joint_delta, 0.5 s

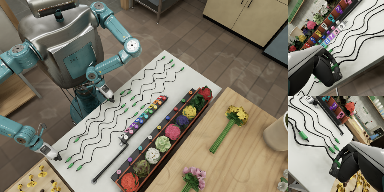R joints 102 90 -128 110 50 -28 37, 415 -455 880, 0 -6 -100, 99 12 0, 1, tips 19 35 106, 19 58 107, 6 45 63. L joints 86 2 -115 113 42 -96 126, 362 -15 880, -1 5 -100, -99 -12 0, 1, tips 18 -35 105, 18 -58 107, 6 -44 63. Torso joints 336. Base. Camera 875 -326 1945, -30 40 -87, 74 67 5

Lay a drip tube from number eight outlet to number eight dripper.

R555518553537542450568499t501514492i503486492m500500501 L572589570561525557478499t502487492i503514492m500500500
